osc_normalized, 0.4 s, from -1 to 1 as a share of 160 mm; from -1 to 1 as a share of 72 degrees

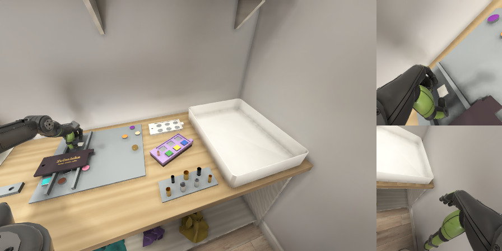R 378 -302 243, 0 0 -100, 100 0 0, 96, tips 15 -12 123, 21 106 124, 4 106 125, -13 107 122, -28 104 102. L 387 731 21, -1 0 -100, -86 -52 1, 22, tips 17 -21 107, 17 -73 108, 7 -44 74, -10 -41 66, -22 -39 60. Base. Camera 100 35 543, 73 31 -61, 39 -92 0

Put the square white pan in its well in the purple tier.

[0.000, 0.000, 0.000, 0.000, 0.000, 0.000, -1.00, 0.000, 0.000, 0.000, 0.000, 0.000, 0.000, 0.000, 0.000, 0.000, 0.000, 0.000, 0.000, 0.000, 0.000, 0.000, -0.002, -0.006, -0.051, -0.001, 0.000, 0.009, 0.55, 0.000, 0.000, 0.000, 0.000, 0.000, 0.000, 0.000, 0.000, 0.000, 0.000, 0.000, 0.000, 0.000, 0.000, 0.000, 0.000, 0.000, 0.000]
